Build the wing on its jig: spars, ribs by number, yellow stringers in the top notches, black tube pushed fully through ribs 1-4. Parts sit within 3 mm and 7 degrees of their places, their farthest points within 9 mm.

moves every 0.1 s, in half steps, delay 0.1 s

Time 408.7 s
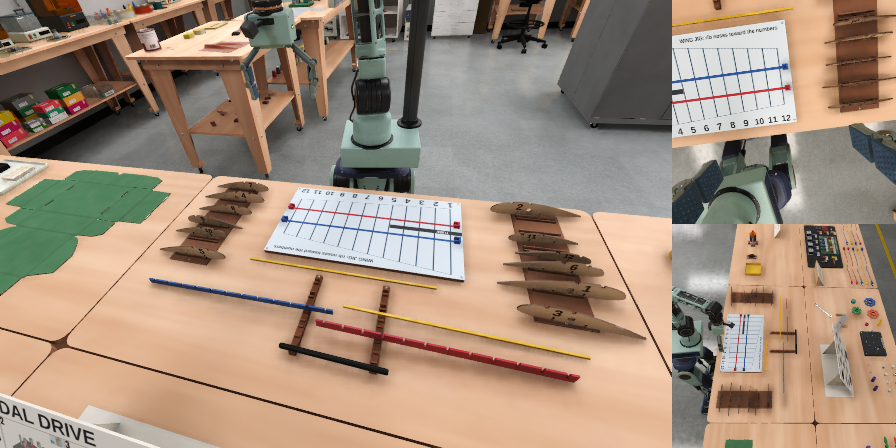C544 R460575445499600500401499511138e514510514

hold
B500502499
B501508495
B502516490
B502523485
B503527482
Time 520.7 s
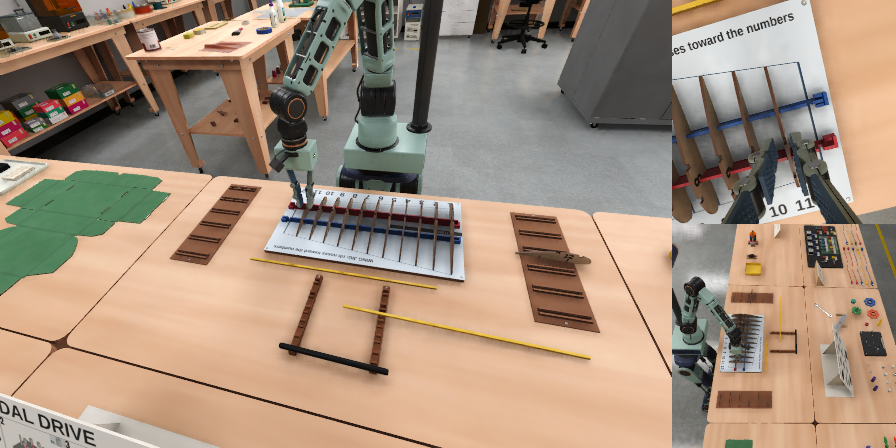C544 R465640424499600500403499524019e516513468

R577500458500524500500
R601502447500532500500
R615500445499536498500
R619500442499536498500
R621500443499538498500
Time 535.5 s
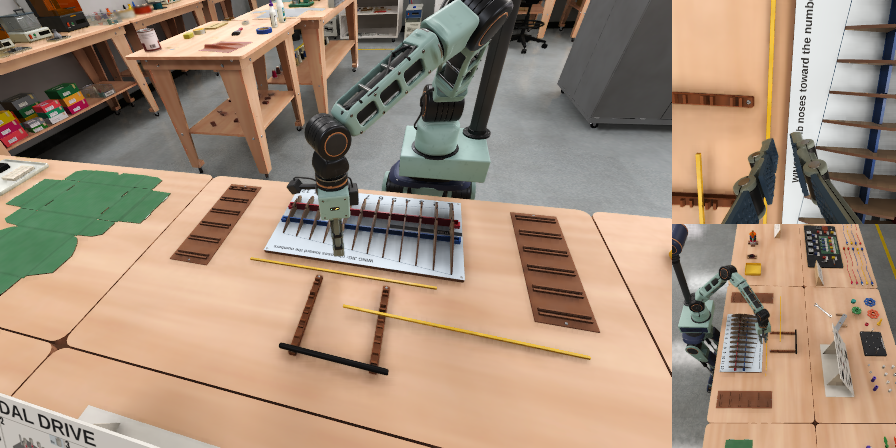C544 R489638374499600500497499600019e559535415

R489520470499534502500
R494510485499518502500
R498504494498508501500
hold
hold
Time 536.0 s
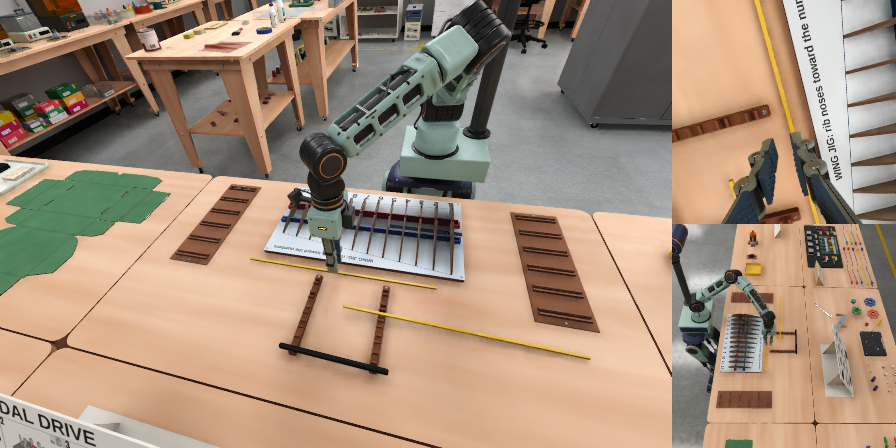C544 R487642367499600501524500597019e558542408

R500500500
hold
hold
R498500501
R496500501
hold
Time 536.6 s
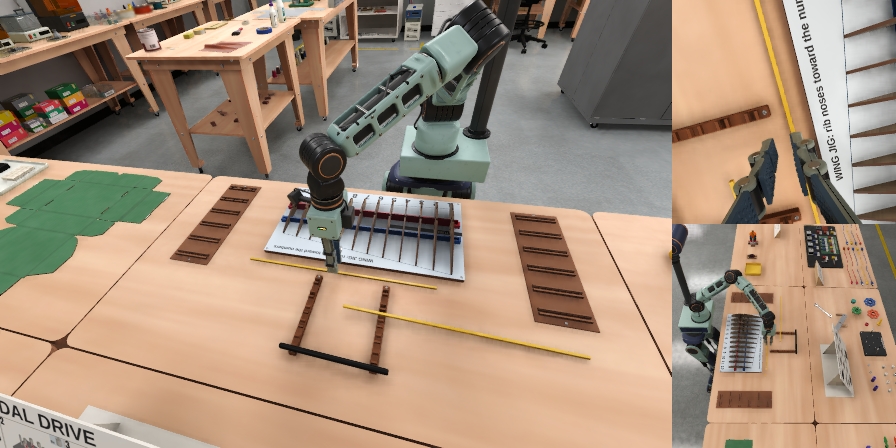C544 R487642367499600500524500597019e558542409

hold
hold
R505506511500500500495
R508516521
R507534517
R502550508
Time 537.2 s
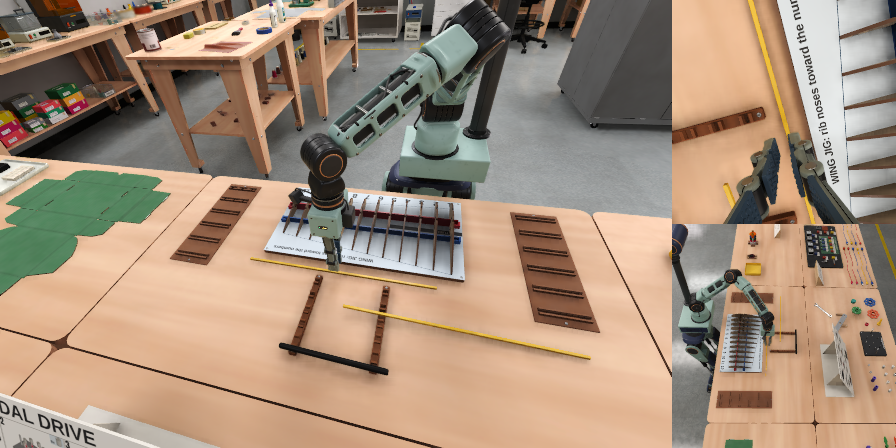C544 R488644369499600500524500597014e558541409

R501544502
R500528500500500500486
hold
R500504500
hold
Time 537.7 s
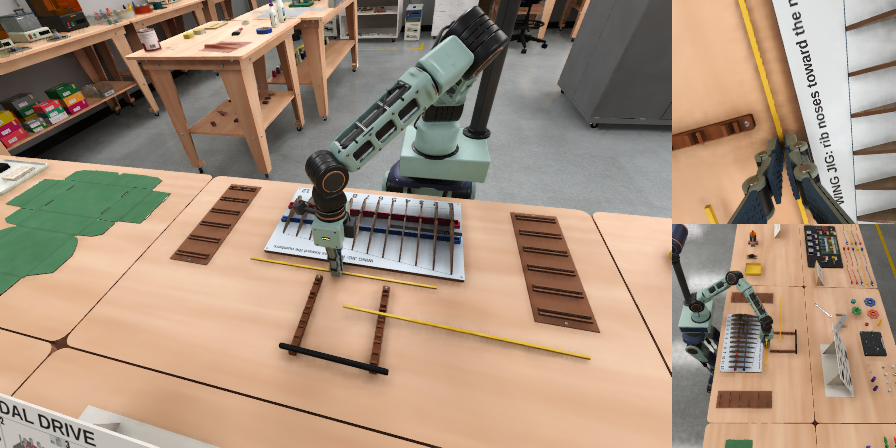C544 R488653370499600500523500597005e557544407

R500500500
R502488499
R504468505
R511436526
R523416552501500498500e532442547
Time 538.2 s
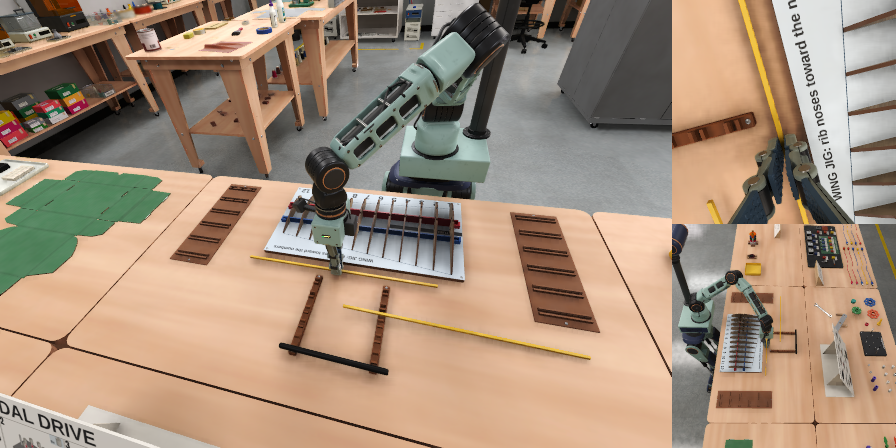C544 R488650370499600500523500597005e558542408

R538426583e541430565
R549454607501500498500e541428580
R554478620e537432587
R558492625501500496500e528438594
R558504627
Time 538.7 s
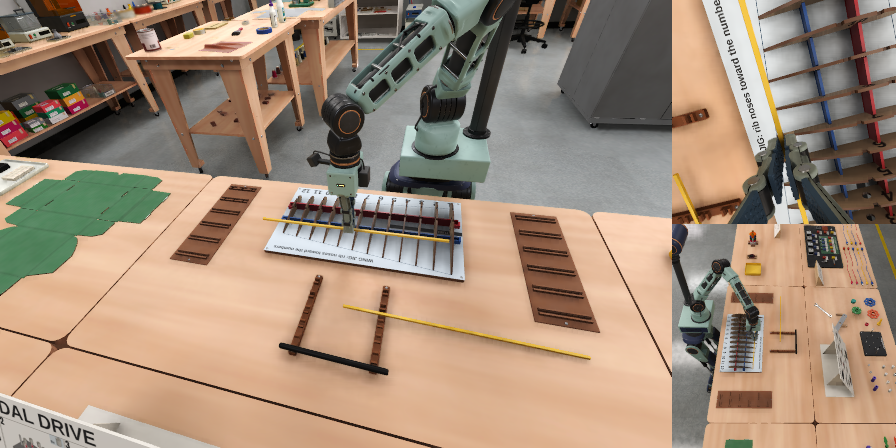C544 R498635393500600499523501597005e568524428

R555508622
R545514600503502497500
R535518573
R520516540
R507510517
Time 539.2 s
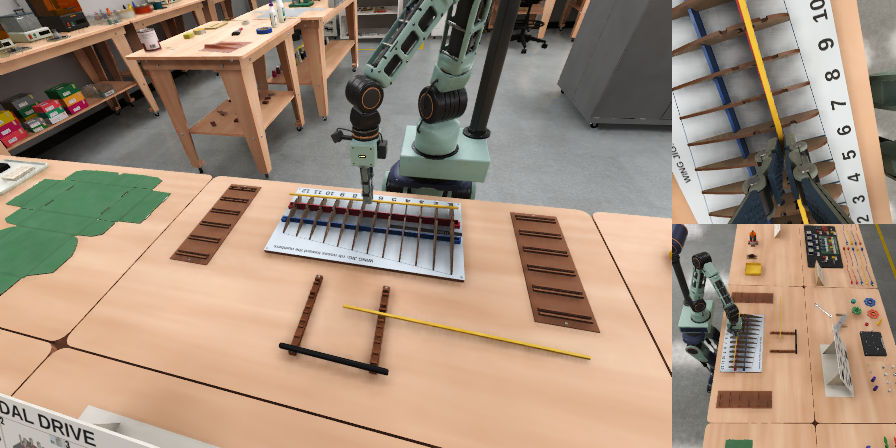C544 R511638421503600499524500597005e570512453

hold
hold
hold
R501500502498498501500
R501504502498496501500
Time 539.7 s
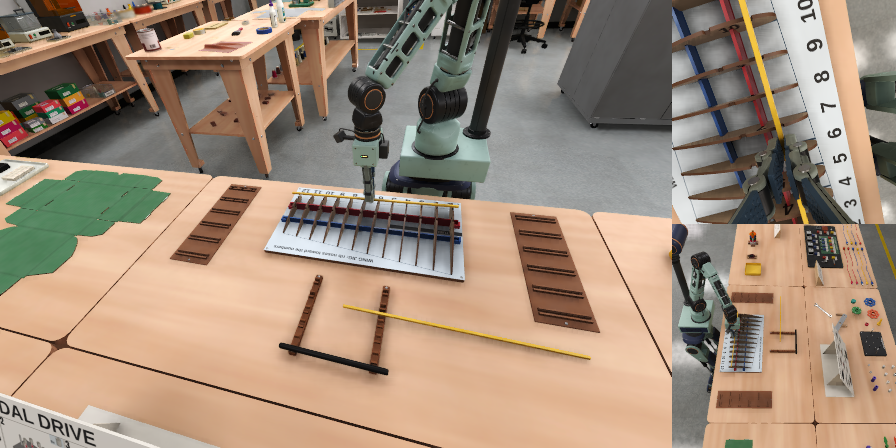C544 R512639423503600500524499597005e570512454

R501512502
R500520500
R500522500
R501518502
R501514502500500500500
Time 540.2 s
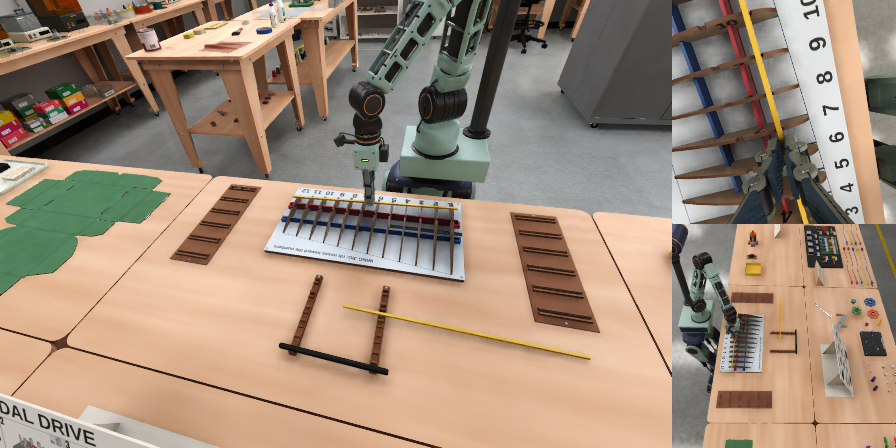C544 R512643424503600499523500597005e569513451

R500514500
hold
hold
hold
R502506499
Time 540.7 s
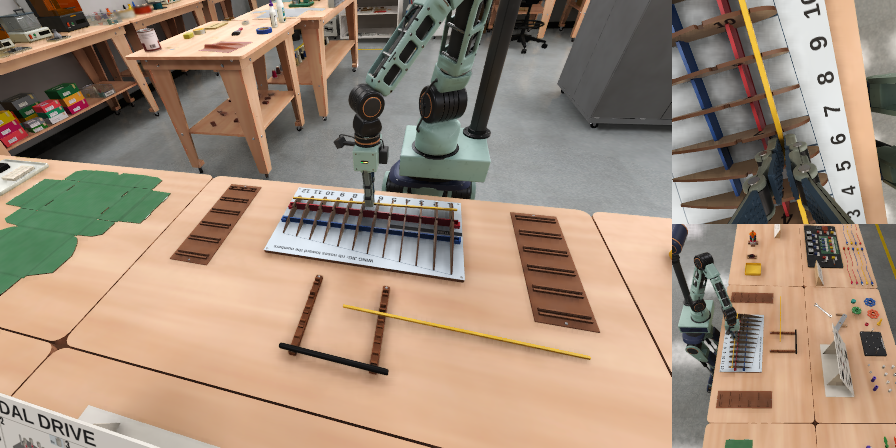C544 R512643424503600499523500597005e569513449

R502502499500500500513
R502500501
hold
R500500500
R499498498
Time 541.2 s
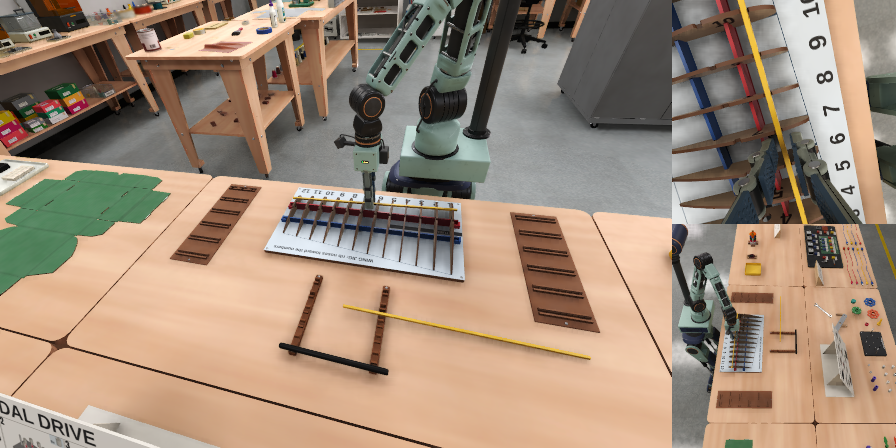C544 R512643424503600499523500597019e569513450

R499488498
R499474498
R503464495
R506460484e508492535
R515474458
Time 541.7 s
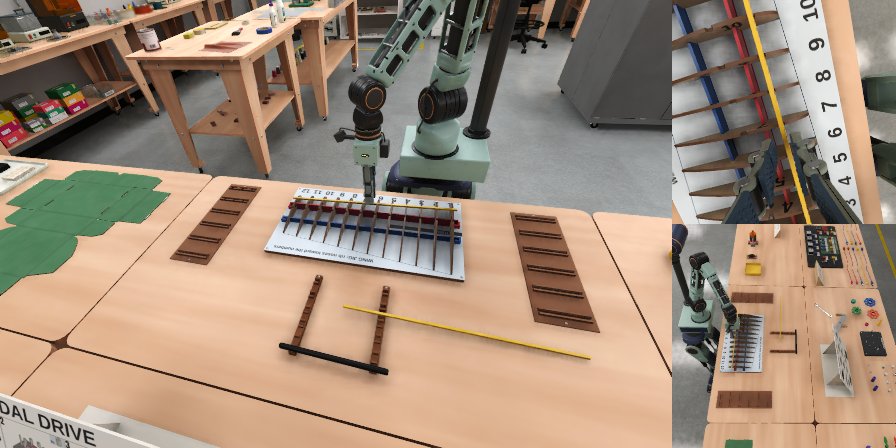C544 R513638423503600499523500597019e569512456

R526492430
R536500405502500501500
R541500389501500504500
R544500384
R546502381498502501500
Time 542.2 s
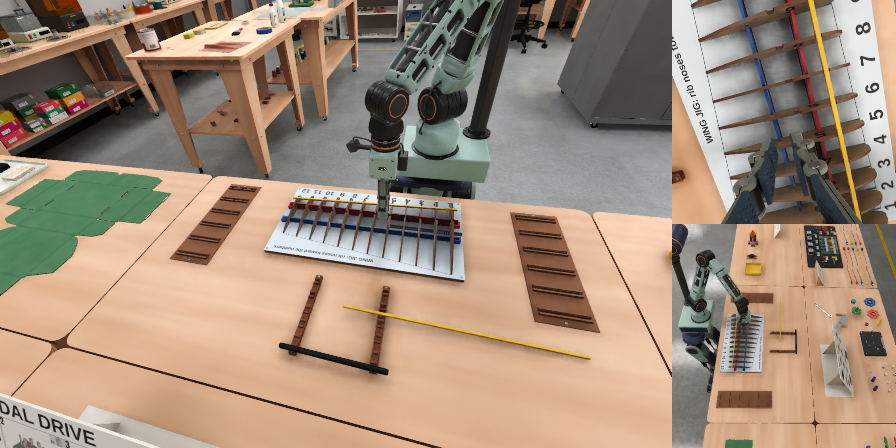C544 R521635400501600500523499597019e577515446

R544502382498502501500
R542502382499502502500
R544500382e533548433
R543502380
R543502380499500502500
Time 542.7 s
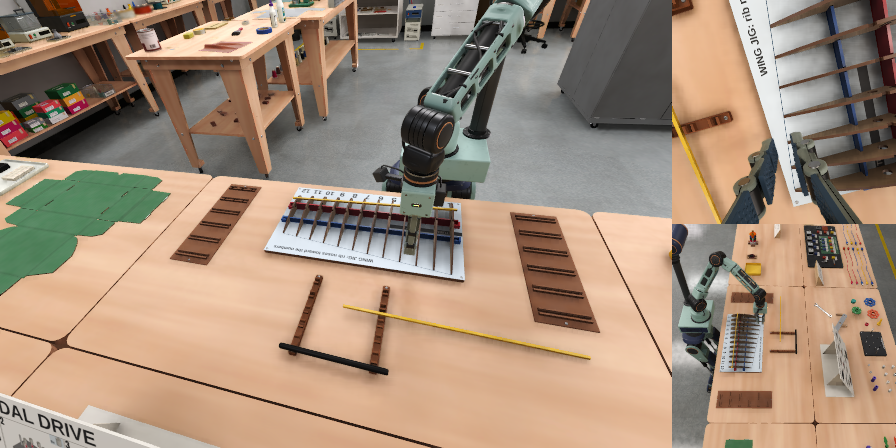C544 R533635368499600501524499597019e586526428

R541504380
R544512382
R542518384498500501500
R537522394499502502500
R530524408
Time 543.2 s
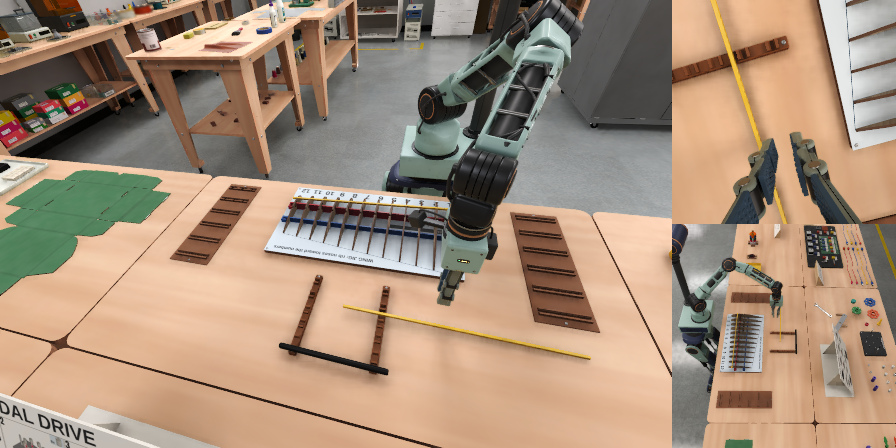C544 R545638337497600502525499597019e590543410

R521518436
R511508466
R503502487
hold
hold
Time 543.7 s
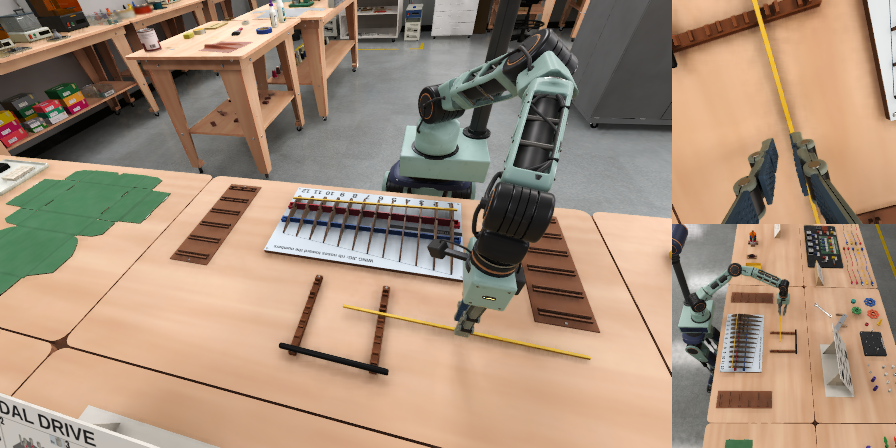C544 R550641325496600501525500597019e588554402

R498498501
hold
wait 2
R498498499
hold
hold
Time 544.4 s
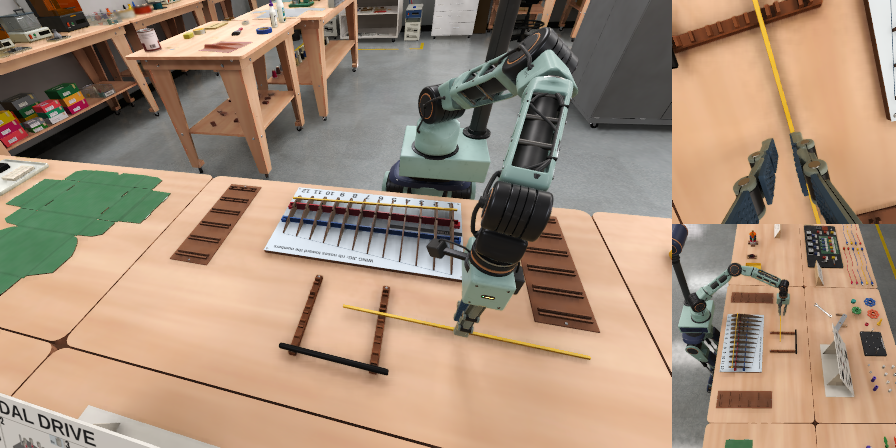C544 R549641325496600501525500597019e588553402

hold
R503506512500498500495
R506516523
R507534519502498499500e517504501
R502550508e510520491
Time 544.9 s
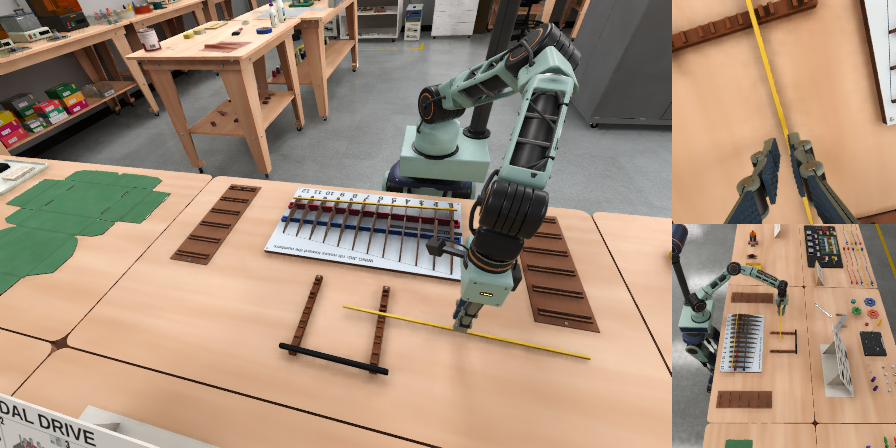C544 R550643327496600501524500597014e589552403

R500548500e504520491
R501530502500500500486e503512495
R499512502
R500504500
hold
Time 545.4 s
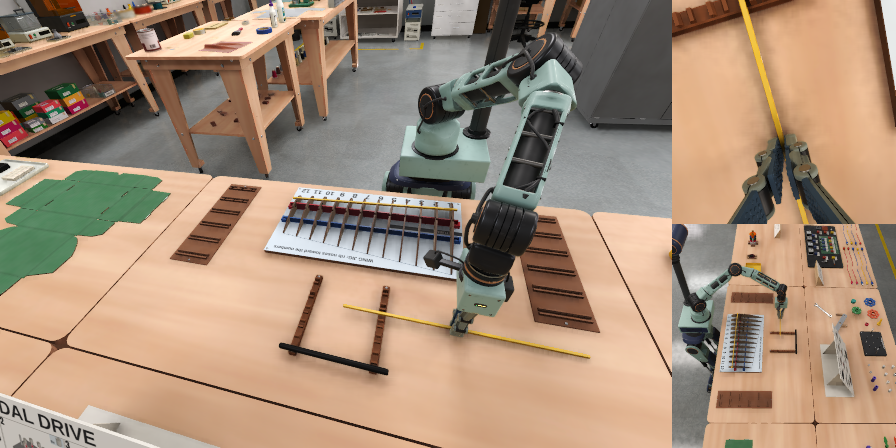C544 R550651328496600501524499597005e590556401

R500500500
R500488500
R497470505
R488442524
R478424548499500498500
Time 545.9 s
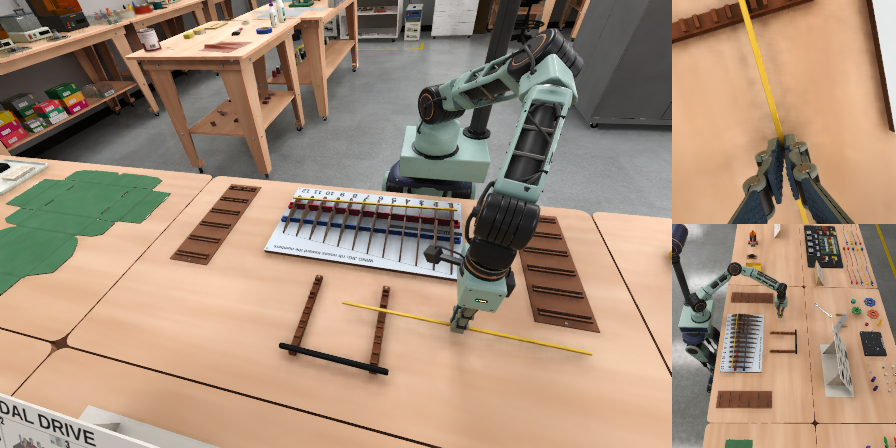C544 R550647329496600501524499597005e590554402

R462434579
R448460604499500498500
R445484615501500498500e491436557
R442494620501500498500e486444554
R444500620
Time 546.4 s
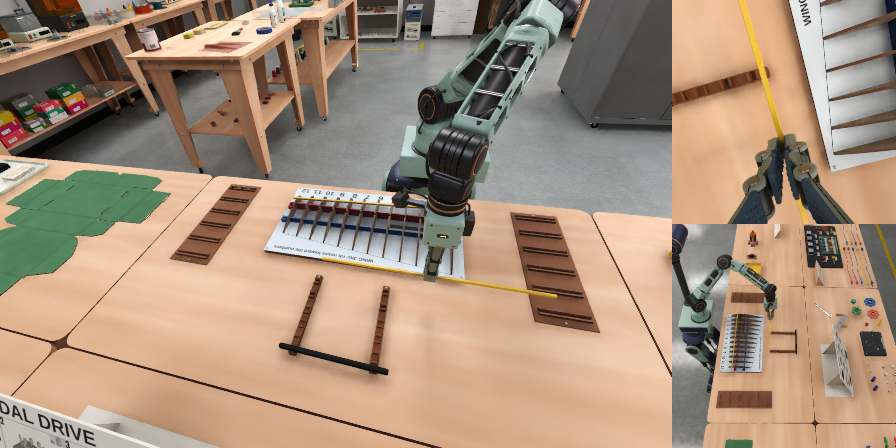C544 R537635354499600500524501597005e589535417

R441500623501500498500
R439500623
R440500619501500498500
R442500618
R442500618502500499500
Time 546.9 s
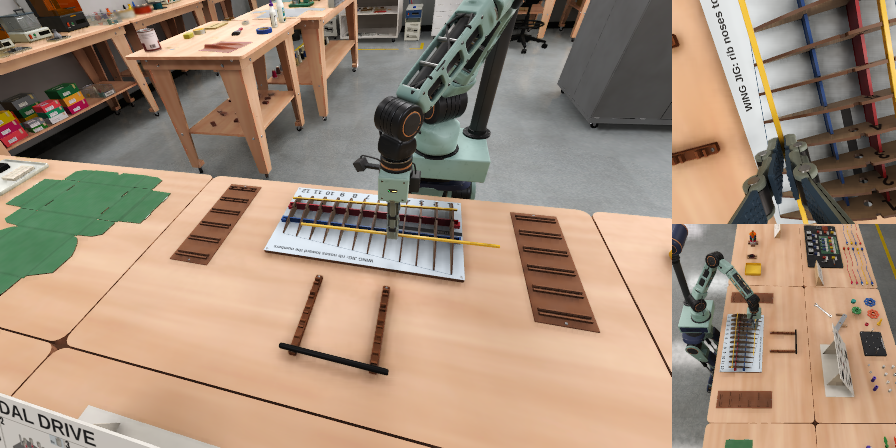C544 R522636387502600499524501597005e580522433

R448502610502500499500e469480538
R452508596501500498500
R466514565
R479518537
R492514515
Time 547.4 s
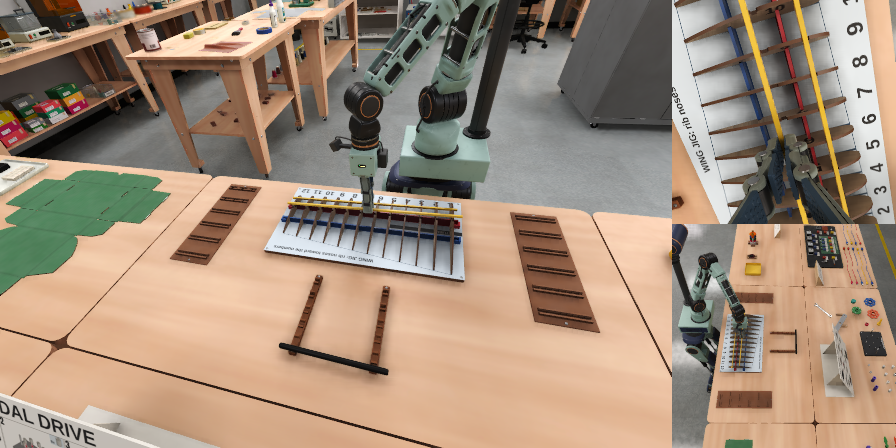C544 R510638411504600499524500597005e571516443

R499508502
hold
hold
hold
hold
R499510502
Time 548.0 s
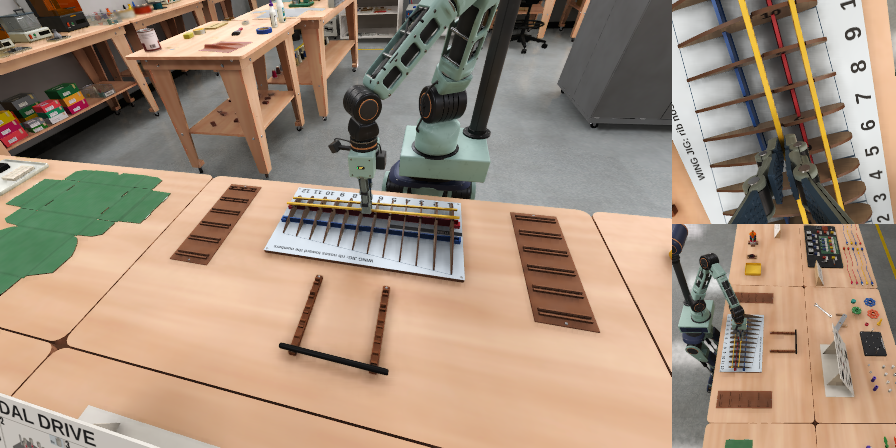C544 R509639412503600499524500597005e571516441

R499518502
R501522502500498500500
R500522500
R500520500500500500500
R500516500
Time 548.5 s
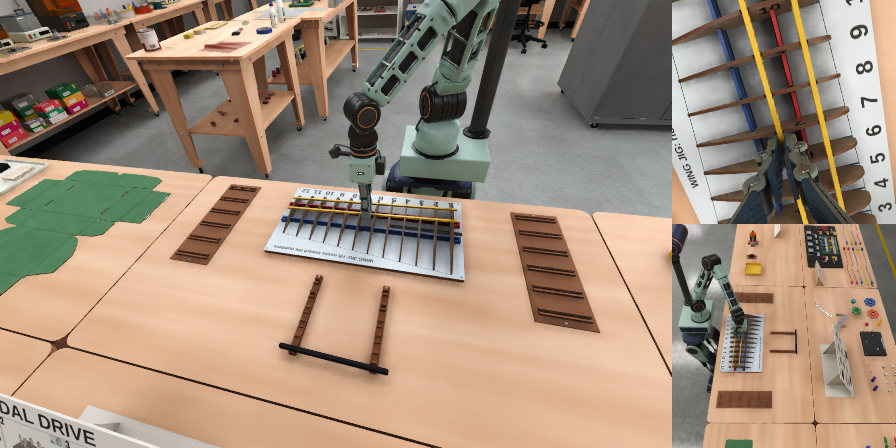C544 R509644412503600499523500597005e569518438

R500518500
hold
hold
R500508500
R500500500502500499513
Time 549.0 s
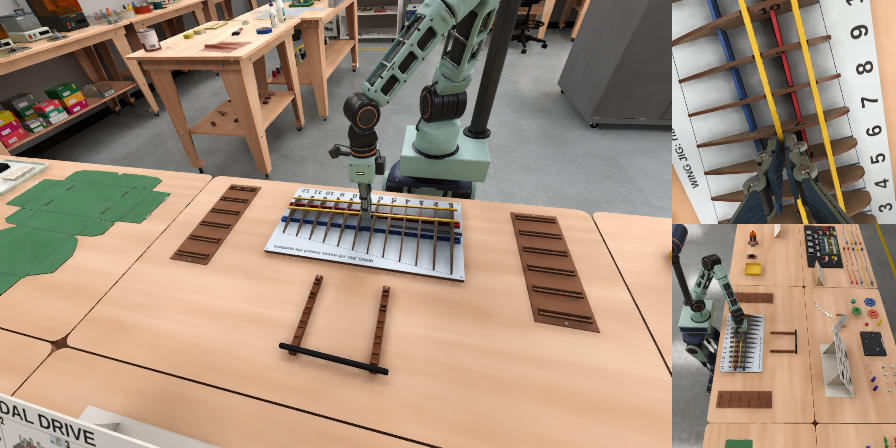C544 R509644412503600499523500597005e569518438

hold
R500500500500500500500
R500498500
R500496500500500500509
R502486499
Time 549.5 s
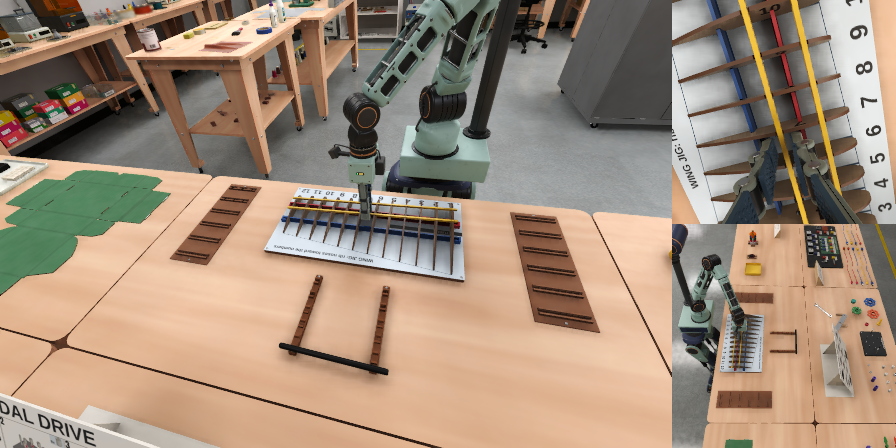C544 R509644412503600500523499597021e569518438

R501476498
R500464492498500501500
R499460482499500502500
R501474452499502504500
R501492421498502507500
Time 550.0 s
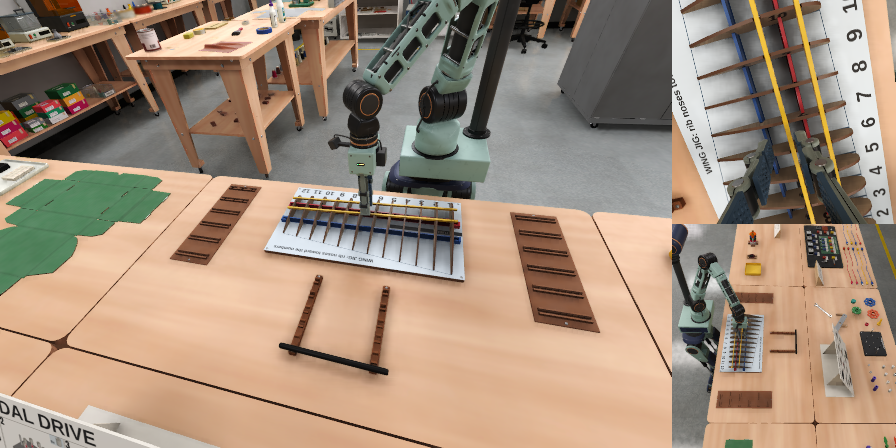C544 R509636409502600499523501597028e571516443

R499502394497504511500
R499500380496504514500e533538433
R502500373496504514500
R501502369496504514500
R499502371496504514500
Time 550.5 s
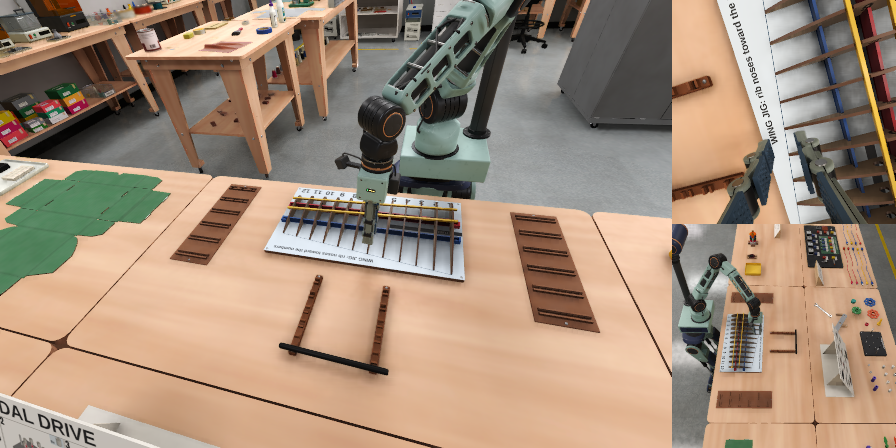C544 R509635379491600497526505596028e578524428

R499502371494504514500
R499500369494504514500
R497502372494504514500
R497502370494506514500e509576435
R499504371494506514500
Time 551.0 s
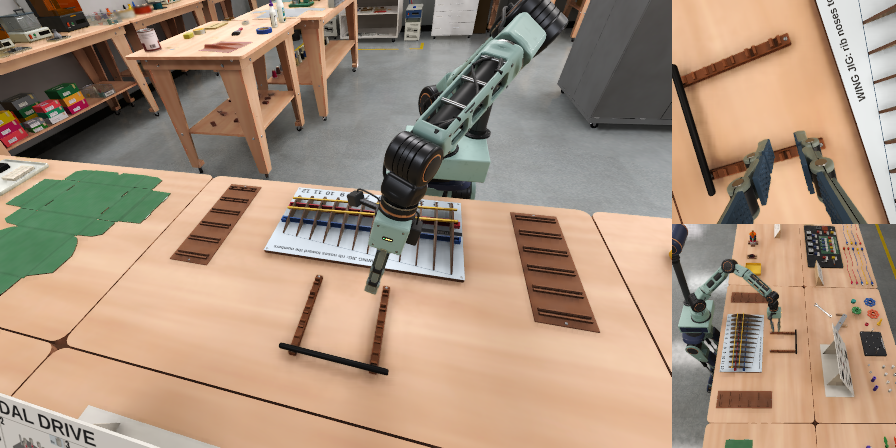C544 R509635344478597494529512595028e582540410

R498510368496504516500
R495516373496504514500
R498524382495504512500
R499524399495504512500
R498518432494504508500
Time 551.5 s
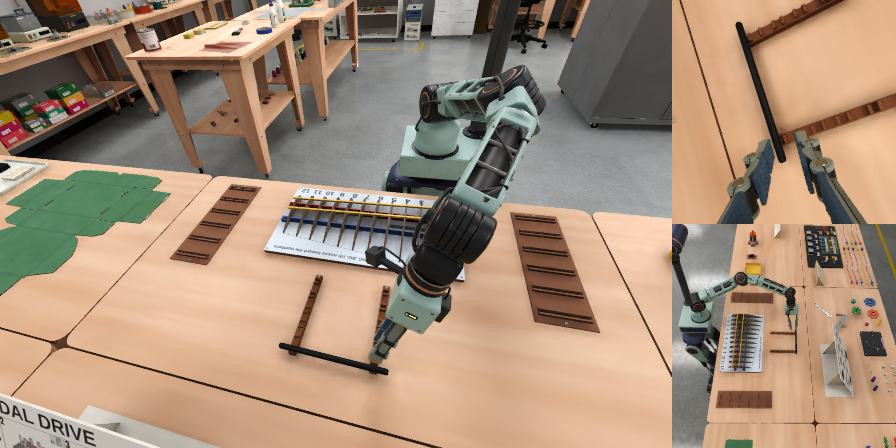C544 R510639311466594494532518593028e576565394

R496510462495502504500
R496502485
hold
hold
hold
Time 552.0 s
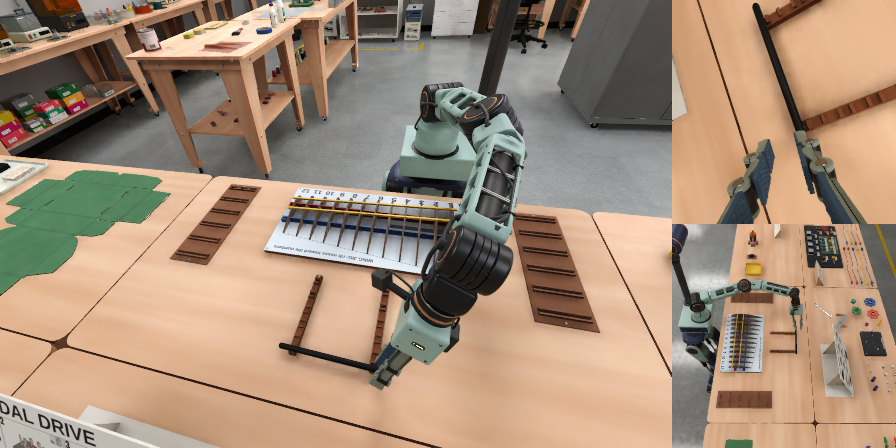C544 R509641303463593492533521592028e568576390

R509502510499492496492
R518510520498484492500
R518526520498486492500
R512544513498492494500
R503542503
